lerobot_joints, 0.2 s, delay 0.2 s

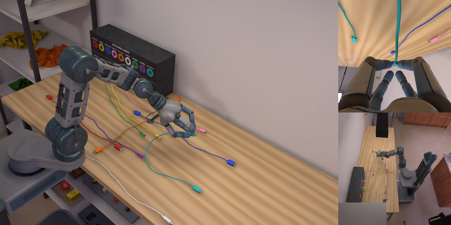R joints 58 -50 10 123 36 9 -12, 543 -394 147, 39 -64 -66, 85 -4 53, 20, tips 0 -22 157, 22 0 157, 0 17 155, -17 0 155. Torso joints 575. Base. Camera -324 -940 1026, 63 48 -62, 64 -77 5
{"j1.pos": 58.1, "j2.pos": -50.3, "j3.pos": 9.8, "j4.pos": 123.4, "j5.pos": 36.4, "j6.pos": 9.1, "j7.pos": -12.3, "grip.pos": 12, "thumb_x.pos": 0.0, "thumb_y.pos": -22.4, "thumb_z.pos": 156.8, "index_x.pos": 22.4, "index_y.pos": 0.0, "index_z.pos": 157.0, "middle_x.pos": 0.0, "middle_y.pos": 16.6, "middle_z.pos": 154.7, "ring_x.pos": -16.8, "ring_y.pos": 0.0, "ring_z.pos": 154.8, "t1.pos": 575.4, "forward.pos": 0.0, "left.pos": 0.0, "turn_left.pos": 0.0}

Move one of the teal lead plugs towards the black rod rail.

{"j1.pos": 55.0, "j2.pos": -39.5, "j3.pos": 27.1, "j4.pos": 110.1, "j5.pos": 43.5, "j6.pos": 8.9, "j7.pos": -4.5, "grip.pos": 10, "thumb_x.pos": 0.0, "thumb_y.pos": -18.9, "thumb_z.pos": 155.3, "index_x.pos": 16.7, "index_y.pos": -1.0, "index_z.pos": 154.2, "middle_x.pos": 0.0, "middle_y.pos": 17.1, "middle_z.pos": 154.6, "ring_x.pos": -17.1, "ring_y.pos": 0.0, "ring_z.pos": 154.6, "t1.pos": 575.4, "forward.pos": 0.2, "left.pos": 0.0, "turn_left.pos": 0.0}
